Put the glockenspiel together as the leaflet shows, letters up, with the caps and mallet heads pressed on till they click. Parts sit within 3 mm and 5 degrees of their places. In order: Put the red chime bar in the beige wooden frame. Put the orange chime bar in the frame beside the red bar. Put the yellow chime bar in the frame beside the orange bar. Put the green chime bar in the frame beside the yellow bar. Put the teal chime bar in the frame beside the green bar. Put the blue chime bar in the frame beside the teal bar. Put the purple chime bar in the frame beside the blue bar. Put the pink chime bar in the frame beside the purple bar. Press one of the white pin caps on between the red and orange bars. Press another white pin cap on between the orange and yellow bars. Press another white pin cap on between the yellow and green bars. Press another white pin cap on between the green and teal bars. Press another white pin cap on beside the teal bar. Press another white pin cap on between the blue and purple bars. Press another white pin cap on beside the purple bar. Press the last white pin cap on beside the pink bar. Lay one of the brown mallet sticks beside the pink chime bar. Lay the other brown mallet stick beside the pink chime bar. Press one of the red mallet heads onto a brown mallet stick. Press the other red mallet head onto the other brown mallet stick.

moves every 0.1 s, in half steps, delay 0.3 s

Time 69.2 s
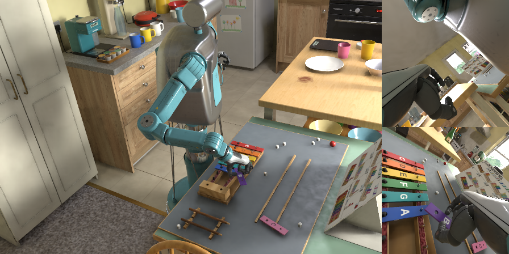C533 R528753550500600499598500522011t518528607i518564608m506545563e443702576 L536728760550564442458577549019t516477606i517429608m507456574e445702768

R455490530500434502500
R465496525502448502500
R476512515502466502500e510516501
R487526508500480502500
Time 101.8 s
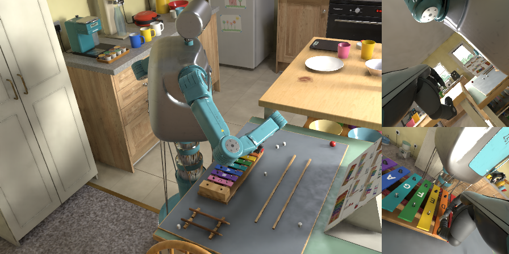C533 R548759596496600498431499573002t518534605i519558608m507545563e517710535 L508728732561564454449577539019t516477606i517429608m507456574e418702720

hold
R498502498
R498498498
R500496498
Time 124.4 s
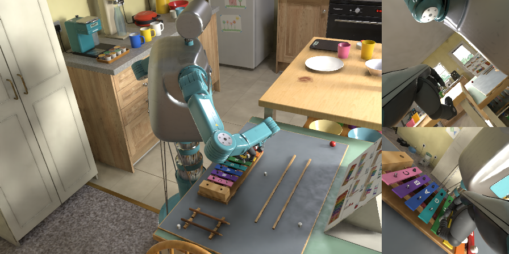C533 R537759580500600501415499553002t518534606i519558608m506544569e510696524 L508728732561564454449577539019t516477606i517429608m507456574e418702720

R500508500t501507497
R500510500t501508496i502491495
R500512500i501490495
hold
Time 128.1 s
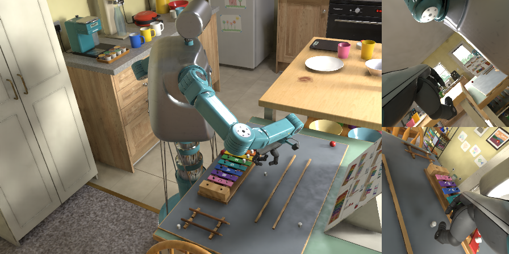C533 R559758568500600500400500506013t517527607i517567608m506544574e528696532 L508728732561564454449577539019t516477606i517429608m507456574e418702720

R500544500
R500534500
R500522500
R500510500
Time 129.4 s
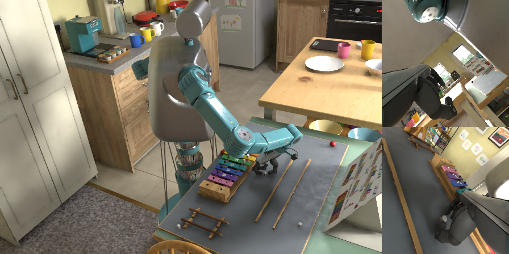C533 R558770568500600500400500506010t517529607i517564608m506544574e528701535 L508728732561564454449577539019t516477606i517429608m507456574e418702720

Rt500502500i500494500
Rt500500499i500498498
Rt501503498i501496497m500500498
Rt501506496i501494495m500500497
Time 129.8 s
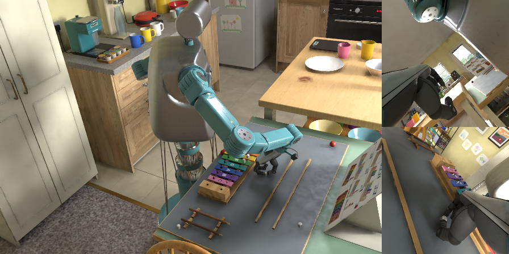C533 R558770568500600500400500506004t517532607i518558609m506544574e528701535 L508728732561564454449577539019t516477606i517429608m507456574e418702720

Ri501494496m500500497
R500494500t500507497i502491496m500500497
R498482500m500500497
R488468502m500500497
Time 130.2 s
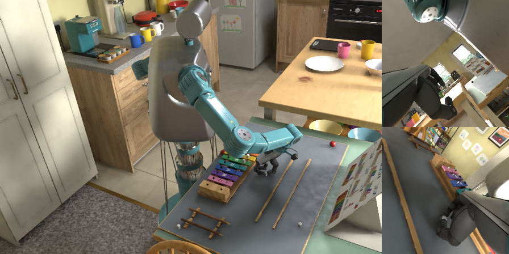C533 R558770568500600500400500506002t518533606i518557608m506544572e528701535 L508728732561564454449577539019t516477606i517429608m507456574e418702720

R472456506m500500497
R449450509
R425452512500498500500m500500497
R411456513500496500500
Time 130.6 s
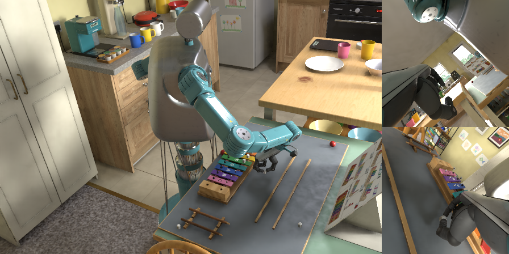C533 R557766568500600500400500506002t518534606i519557609m506544568e527699534 L508728732561564454449577539019t516477606i517429608m507456574e418702720

R411458513i501491494m500500497
R427466509502498502500
R452478506
R474488503m500501499
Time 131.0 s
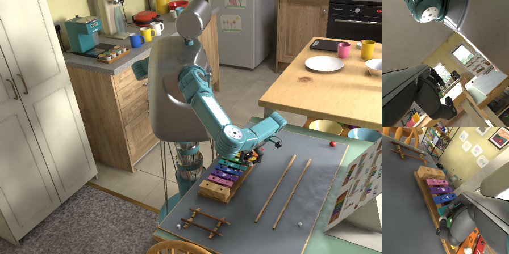C533 R541755571501600500400501504002t518534606i519557609m506544565e519693526 L508728732561564454449577539019t516477606i517429608m507456574e418702720

R490494503500500502500
hold
hold
hold
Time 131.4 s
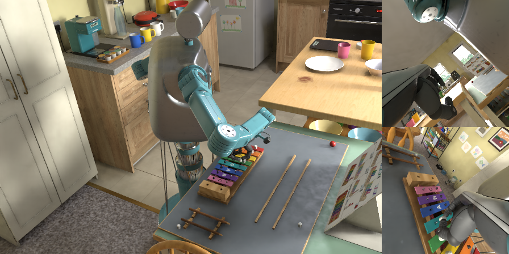C533 R531751572501600500400501503002t518534606i519557609m506544563e513688522 L508728732561564454449577539019t516477606i517429608m507456574e418702720

R500512498504500501500
R498522498508500501500
R498526498506500501500
R498524500
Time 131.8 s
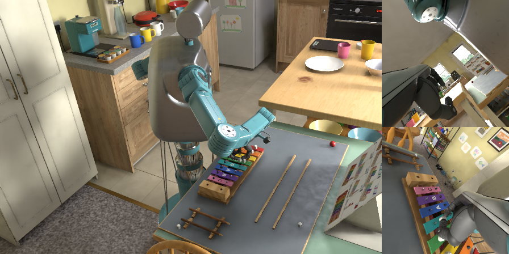C533 R531751572500600501400500503002t518534606i518557609m506545563e514688522 L508728732561564454449577539019t516477606i517429608m507456574e418702720

R500518500502500500500
R500512500
R500510500
R500508500
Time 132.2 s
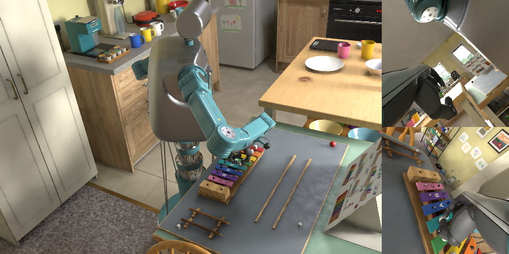C533 R531756572499600505400499503002t518534606i518557609m506545563e513689522 L508728732561564454449577539019t516477606i517429608m507456574e418702720

R500506500
hold
hold
hold
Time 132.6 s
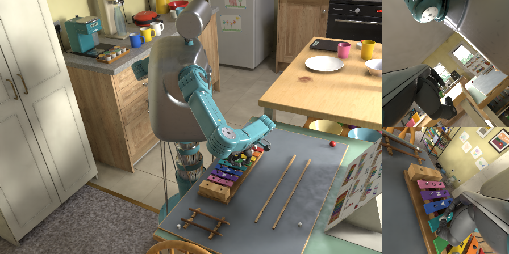C533 R531758572499600505400499503002t518534606i518557609m506545563e513690523 L508728732561564454449577539019t516477606i517429608m507456574e418702720

R500504498t500511495i503487492m500500501
R500508498t500514492i503484489
R500510500
R500512500t501515492i504483488
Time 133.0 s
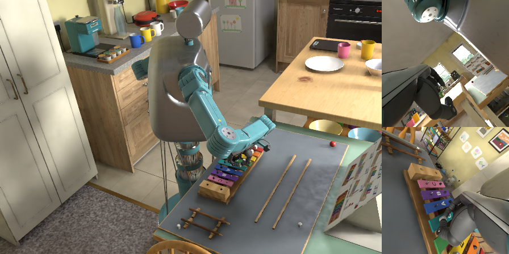C533 R531758572500600505400499503002t518534606i518557609m506545563e513690523 L508728732561564454449577539019t516477606i517429608m507456574e418702720

R500512498m500500499
hold
hold
R500504498
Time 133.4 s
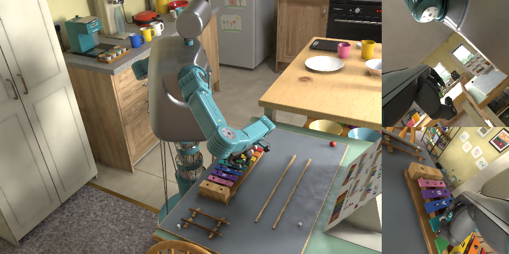C533 R531759572500600505400499503002t518534606i519557609m506545563e513691523 L508728732561564454449577539019t516477606i517429608m507456574e418702720

R500498498
R500496498
hold
hold
R500500498t500508497i502491495
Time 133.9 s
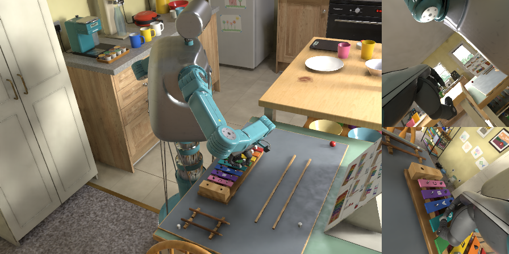C533 R531759572500600505400499503002t518534606i518557609m506545562e513690523 L508728732561564454449577539019t516477606i517429608m507456574e418702720

Rt500500499i500499500
Rt500499500i500501500
R500498498t500498500i499502500
R500490500t500497500i500502499
R500480500t500497500i500503499
R500466500t500493501i499508499m500499504
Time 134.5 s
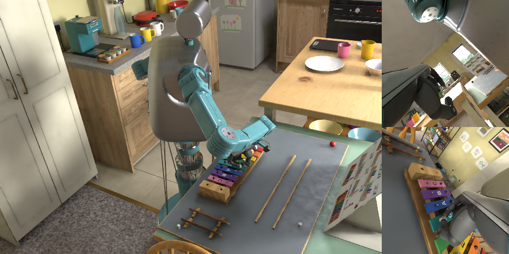C533 R531759572500600505400499503003t517533606i518558609m506545562e513690523 L508728732561564454449577539019t516477606i517429608m507456574e418702720

R500458502t500496500m500499506
R500462502t500499500m500500507
R500474500m500500506
R500488500m500500505
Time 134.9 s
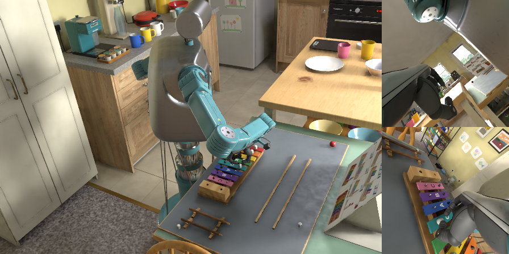C533 R531755572500600505400500503010t517529607i518562608m506544563e512688522 L508728732561564454449577539019t516477606i517429608m507456574e418702720

Rm500500504
hold
hold
B498497495
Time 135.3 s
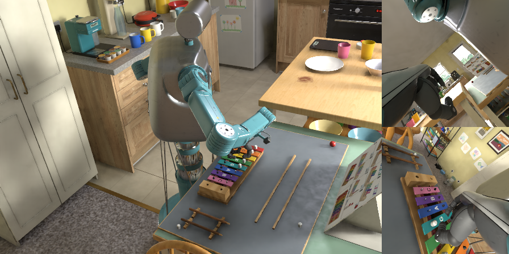C533 R531749572500600505400500503013t517527607i517567608m506544572e512686521 L508728732561564454449577539019t516477606i517429608m507456574e418702720

B493487481
B486475464
B480465451
B478461446
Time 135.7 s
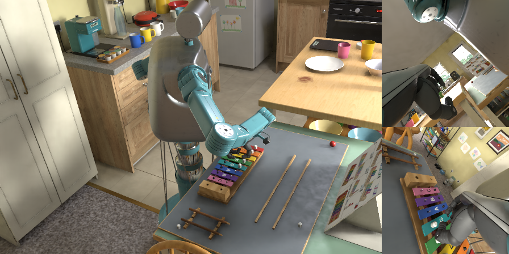C533 R530749571500600505400499504013t517527607i517567608m506544574e511686520 L508728731560564453449577540019t516477606i517429608m507456574e418702720

B480465450
B485474463
B492487481
hold
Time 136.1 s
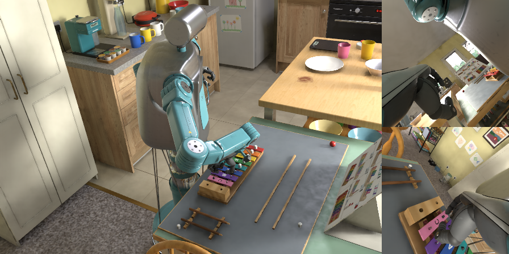C533 R508749547501600505402500519013t517527607i517567608m506544574e486686502 L511728708553564445456576547019t516477606i517429608m507456574e420702713

hold
hold
hold
hold
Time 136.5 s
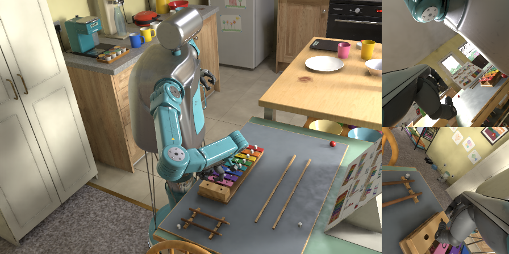C533 R500749540501600505403500524013t517527607i517567608m506544574e471686494 L512728701550564442458576549019t516477606i517429608m507456574e421702709

hold
R508500499500508500500
R516502496500520500500
R529504490500538500500
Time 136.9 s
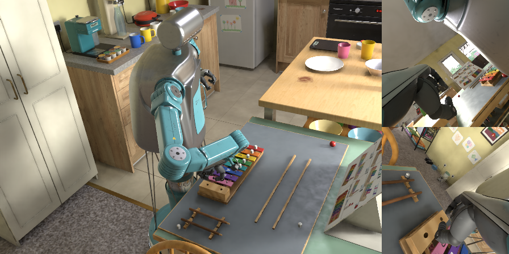C533 R501749540501600505403499524013t517527607i517567608m506544574e471686495 L512728702550564442458577549019t516477606i517429608m507456574e421702709

R543506488498554500500
R558508482498566500500
R570510479500574500500
R577510474500580500500
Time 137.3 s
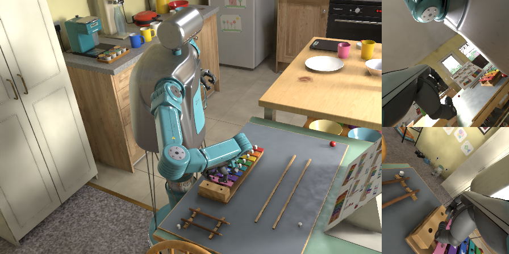C533 R505750539501600505410499543013t517527607i517567608m506544574e471686494 L512728702550564442458577549019t516477606i517429608m507456574e421702709

R581508471498580500500
R583508467498580500500
R586508463500580500500
R587510457500580500500
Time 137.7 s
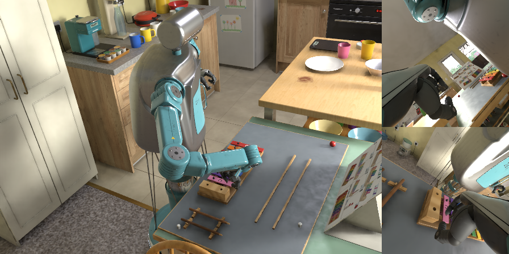C533 R521752534502600502447499585013t517527607i517567608m506544574e471686494 L512728702550564442458577549019t516477606i517429608m507456574e421702709

R589510452498580500500
R588508448498580500500
R589508442500580498500e517504504
R587510438500580498500
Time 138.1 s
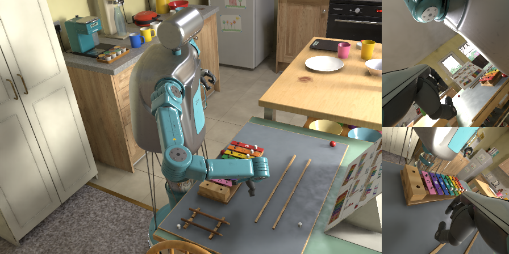C533 R539754526501600501504499600013t517527607i517567608m506544574e473688495 L512728702550564442458577549019t516477606i517429608m507456574e421702709

R586508433498580500500
R582510429498580500500
R579508427500578500500
R568508431500572498500
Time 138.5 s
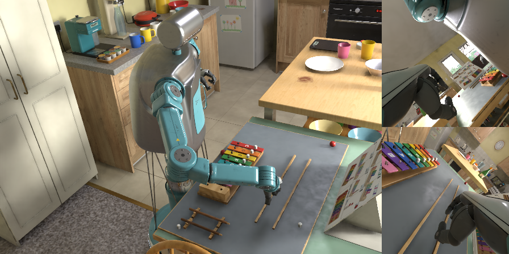C533 R558756513500600500559500581013t517527607i517567608m506544574e477690496 L512728702550564442458577549019t516477606i517429608m507456574e421702709

R557506438498562498500
R541504454498544498500
R525502473498528500500
R510502487
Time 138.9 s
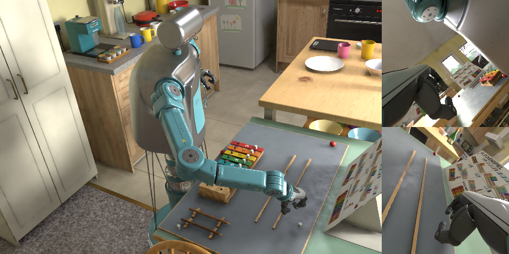C533 R573757498500600501593500537013t517527607i517567608m506544574e483692499 L512728702550564442458576549019t516477606i517429608m507456574e421702709

hold
R500500500498500498500
hold
R500500500500500500500
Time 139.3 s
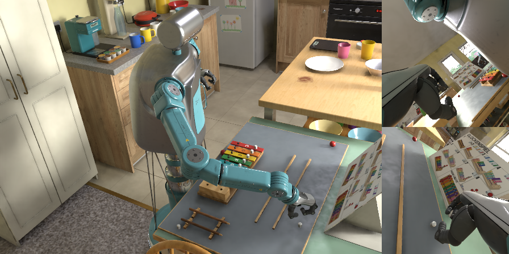C533 R578758493499600501598500520013t517527607i517567608m506544574e487693500 L512728702550564442458577549019t516477606i517429608m507456574e421702709

hold
hold
R500512502
R500524502
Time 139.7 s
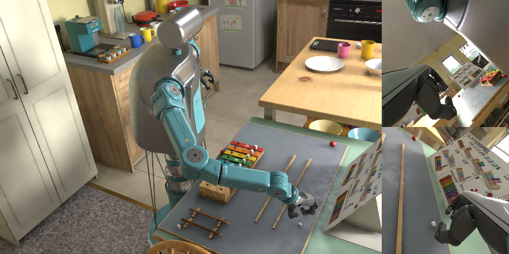C533 R578758493500600500598500520013t517527607i517567608m506544574e487693500 L512728702550564442458577549019t516477606i517429608m507456574e421702709

R498538502
R500544500
R500542500
R500536500e509510509
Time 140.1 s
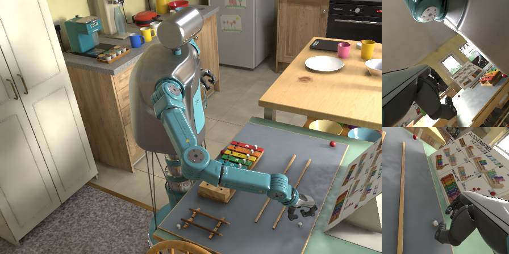C533 R578761493500600500598500520013t517527607i517567608m506544574e488694501 L512728702550564442458577549019t516477606i517429608m507456574e421702709

R500522500
R500510500
hold
hold
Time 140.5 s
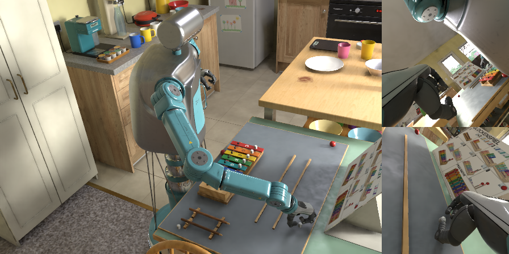C533 R578770493500600500598500520013t517527607i517567608m506544574e490698503 L512728702550564442458577549019t516477606i517429608m507456574e421702709

hold
Rt500505500i501494500
hold
Ri501494500
Ri500494500
Ri500495500
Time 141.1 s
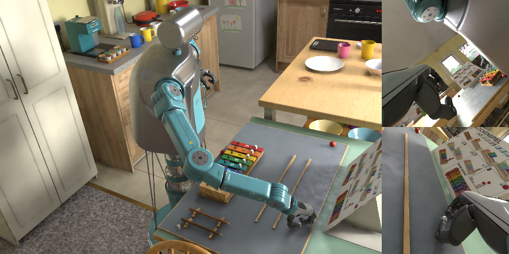C533 R578770493500600500598500520011t517528607i517566608m506544574e490698504 L512728702550564442458577549019t516477606i517429608m507456574e421702709

Rt500502500i501494500
Rt500499499i500498499
R500502500t501503498i501496497m500500498
Rt501506496i501494495m500500497
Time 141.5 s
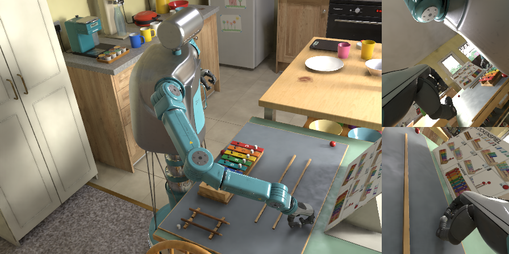C533 R578770493500600500598500520004t517532607i518558609m507544574e490698504 L512728702550564442458577549019t516477606i517429608m507456574e421702709

Rt501507496m500500497
R500494500t501508496i502492496m500500497
R498482502m500500497
R494470513500492500500t500507497m500500497
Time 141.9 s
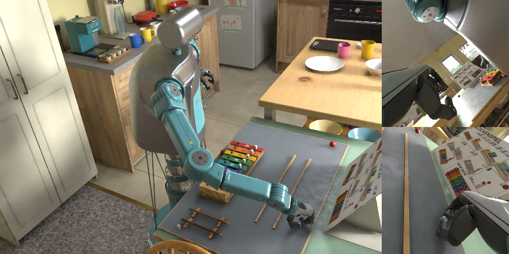C533 R578770493500600500598500520002t518533606i518557608m507544572e490698504 L512728702550564442458577549019t516477606i517429608m507456574e421702709

R484464532500482500500m500500497
R469466558500468500500
R453474587500452500500m500500497
R441480604500440500500
